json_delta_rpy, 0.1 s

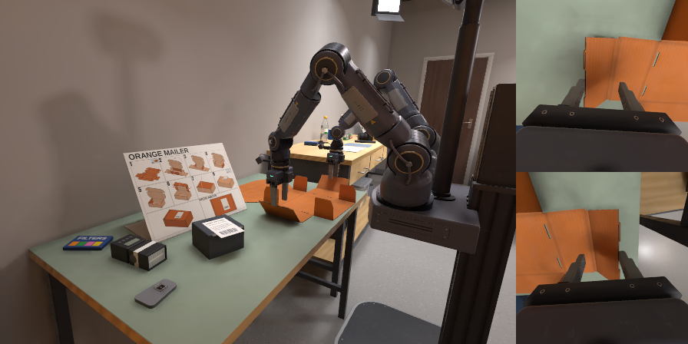R 445 -264 80, 0 5 -100, -3 -100 -5, 61. L 457 247 80, 0 -5 -100, -2 -100 5, 61. Base. Camera -46 1089 415, 57 -79 -23, -81 -59 2

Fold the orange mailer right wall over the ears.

{"right": {"position": {"x": 0.1, "y": 3.1, "z": 2.3}}, "left": {"position": {"x": -0.1, "y": -3.1, "z": 1.9}, "grip": 0.55}}
